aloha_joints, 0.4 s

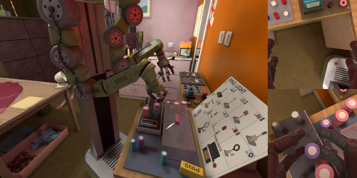R joints -36 -7 12 112 66 -114 81, 337 134 125, -1 58 -81, 100 0 -1, 22, tips 18 -19 147, 18 19 147, -18 20 147, -18 -20 147. L joints 66 -47 46 118 61 -122 84, 265 411 151, 40 12 -91, 21 -98 -4, 126, tips 18 74 147, 18 -74 147, -18 -74 147, -18 74 147. Torso joints 753. Base. Camera 640 -443 495, -58 68 -45, 77 64 -3
[1.145, -0.818, 0.798, 2.051, 1.065, -2.136, 1.472, 1.00, 0.018, 0.074, 0.147, 0.018, -0.074, 0.147, -0.018, -0.074, 0.147, -0.018, 0.074, 0.147, -0.622, -0.126, 0.201, 1.952, 1.155, -1.989, 1.417, 0.18, 0.018, -0.019, 0.147, 0.018, 0.019, 0.147, -0.018, 0.020, 0.147, -0.018, -0.020, 0.147, 0.753, 0.000, 0.000, 0.000]

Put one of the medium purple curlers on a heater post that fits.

[1.144, -0.818, 0.797, 2.051, 1.065, -2.136, 1.472, 1.00, 0.018, 0.074, 0.147, 0.018, -0.074, 0.147, -0.018, -0.074, 0.147, -0.018, 0.074, 0.147, -0.621, -0.130, 0.179, 1.936, 1.125, -1.933, 1.366, 0.34, 0.018, -0.029, 0.147, 0.018, 0.029, 0.147, -0.018, 0.024, 0.145, -0.018, -0.024, 0.145, 0.753, 0.000, 0.000, 0.000]
